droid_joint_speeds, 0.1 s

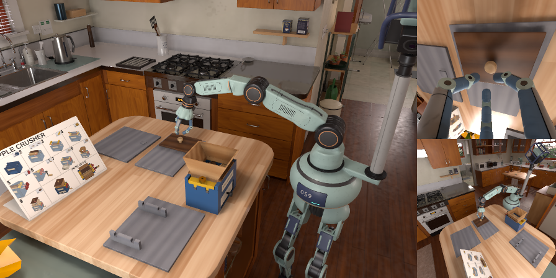R joints 75 60 43 15 61 -155, 223 -718 1010, 21 -21 -96, 29 95 -15, 29, tips 0 -23 147, 20 11 146, -20 11 146. Torso joints 307. Base. Camera 1284 409 1845, -65 -57 -50, -65 76 -1

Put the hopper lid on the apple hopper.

[0.01, 0.08, 0.13, 0.03, -0.20, -0.07, 0.68, 0.000, 0.000, 0.000, 0.000, 0.000, 0.000, 0.000, 0.000, 0.000, 0.000, 0.000, 0.000, 0.00]
